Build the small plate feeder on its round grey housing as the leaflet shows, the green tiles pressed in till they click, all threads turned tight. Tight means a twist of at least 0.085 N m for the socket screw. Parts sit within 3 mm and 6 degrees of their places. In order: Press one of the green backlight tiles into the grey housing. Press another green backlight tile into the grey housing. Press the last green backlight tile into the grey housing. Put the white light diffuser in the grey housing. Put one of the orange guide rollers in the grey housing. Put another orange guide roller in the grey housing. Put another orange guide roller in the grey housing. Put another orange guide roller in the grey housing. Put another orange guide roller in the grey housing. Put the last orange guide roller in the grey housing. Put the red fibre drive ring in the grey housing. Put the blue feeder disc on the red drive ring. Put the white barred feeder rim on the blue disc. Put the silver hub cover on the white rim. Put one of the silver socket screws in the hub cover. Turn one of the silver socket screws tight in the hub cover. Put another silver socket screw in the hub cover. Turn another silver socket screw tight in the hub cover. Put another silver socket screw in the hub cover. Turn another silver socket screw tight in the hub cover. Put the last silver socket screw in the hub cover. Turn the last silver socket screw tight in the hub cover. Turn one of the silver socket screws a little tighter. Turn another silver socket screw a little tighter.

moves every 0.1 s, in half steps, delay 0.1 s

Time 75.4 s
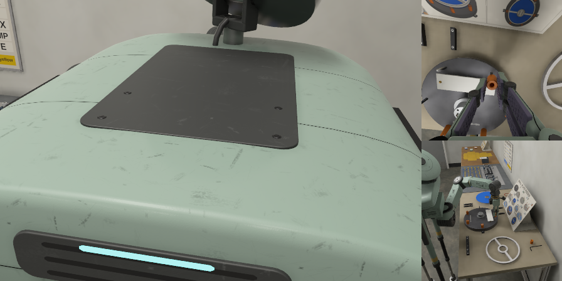C527 R510621504500600500600500496020e439577449

R500528498
R500530500
R500532500
R500530500
R500522500
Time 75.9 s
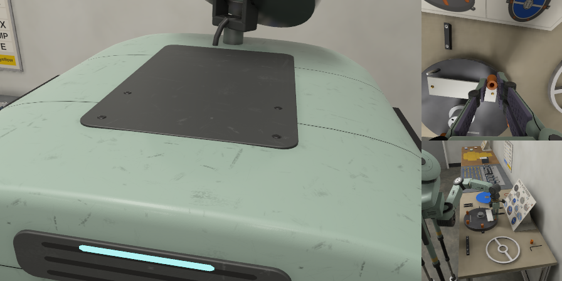C527 R509629504500600500600500496020e438580449

R500510500
hold
hold
R500500500500500500514
hold
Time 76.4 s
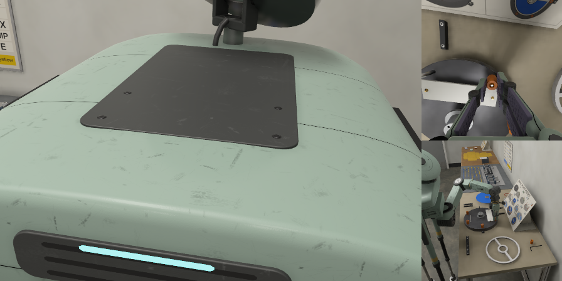C527 R509632504500600500600500496020e438581449

hold
hold
hold
R500490500
R502476500
